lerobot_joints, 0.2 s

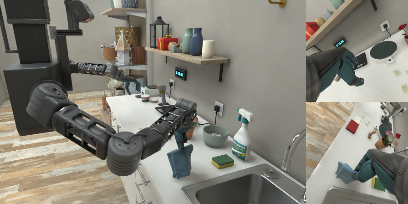R joints 60 50 -58 92 80 -82 -44, 558 -267 1046, 1 -34 -94, 21 92 -33, 0, tips 15 33 125, 18 47 124, 6 45 63, -10 43 56. L joints 55 88 -58 128 42 -59 64, 522 380 1155, 26 5 -96, -95 -18 -26, 52, tips 15 -13 124, 21 -80 126, 4 -80 126, -13 -81 121. Torso joints 457. Base. Camera 134 -1006 1571, 34 88 -33, 93 -36 0
{"right_j1.pos": 59.7, "right_j2.pos": 49.5, "right_j3.pos": -58.4, "right_j4.pos": 91.8, "right_j5.pos": 79.6, "right_j6.pos": -82.0, "right_j7.pos": -44.2, "right_grip.pos": 0, "right_thumb_x.pos": 14.6, "right_thumb_y.pos": 33.4, "right_thumb_z.pos": 124.9, "right_index_x.pos": 18.1, "right_index_y.pos": 47.4, "right_index_z.pos": 124.5, "right_middle_x.pos": 6.5, "right_middle_y.pos": 45.1, "right_middle_z.pos": 62.7, "right_ring_x.pos": -9.9, "right_ring_y.pos": 42.6, "right_ring_z.pos": 55.7, "left_j1.pos": 55.4, "left_j2.pos": 87.8, "left_j3.pos": -57.6, "left_j4.pos": 128.4, "left_j5.pos": 42.1, "left_j6.pos": -59.3, "left_j7.pos": 64.3, "left_grip.pos": 54, "left_thumb_x.pos": 15.1, "left_thumb_y.pos": -13.1, "left_thumb_z.pos": 124.4, "left_index_x.pos": 20.8, "left_index_y.pos": -80.4, "left_index_z.pos": 125.6, "left_middle_x.pos": 3.7, "left_middle_y.pos": -80.2, "left_middle_z.pos": 125.5, "left_ring_x.pos": -12.7, "left_ring_y.pos": -80.8, "left_ring_z.pos": 121.5, "t1.pos": 457.0, "forward.pos": 0.0, "left.pos": 0.0, "turn_left.pos": 0.0}

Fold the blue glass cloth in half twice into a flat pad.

{"right_j1.pos": 62.0, "right_j2.pos": 47.7, "right_j3.pos": -62.2, "right_j4.pos": 91.8, "right_j5.pos": 76.3, "right_j6.pos": -83.1, "right_j7.pos": -41.6, "right_grip.pos": 0, "right_thumb_x.pos": 16.5, "right_thumb_y.pos": 53.9, "right_thumb_z.pos": 118.0, "right_index_x.pos": 20.0, "right_index_y.pos": 31.1, "right_index_z.pos": 116.9, "right_middle_x.pos": 6.5, "right_middle_y.pos": 44.3, "right_middle_z.pos": 62.8, "right_ring_x.pos": -9.9, "right_ring_y.pos": 42.1, "right_ring_z.pos": 55.8, "left_j1.pos": 55.5, "left_j2.pos": 87.8, "left_j3.pos": -57.5, "left_j4.pos": 128.4, "left_j5.pos": 42.3, "left_j6.pos": -59.3, "left_j7.pos": 64.2, "left_grip.pos": 54, "left_thumb_x.pos": 15.0, "left_thumb_y.pos": -12.8, "left_thumb_z.pos": 124.4, "left_index_x.pos": 20.7, "left_index_y.pos": -79.7, "left_index_z.pos": 125.7, "left_middle_x.pos": 4.5, "left_middle_y.pos": -81.0, "left_middle_z.pos": 125.3, "left_ring_x.pos": -12.7, "left_ring_y.pos": -80.8, "left_ring_z.pos": 121.4, "t1.pos": 456.2, "forward.pos": 0.0, "left.pos": 0.2, "turn_left.pos": 0.0}
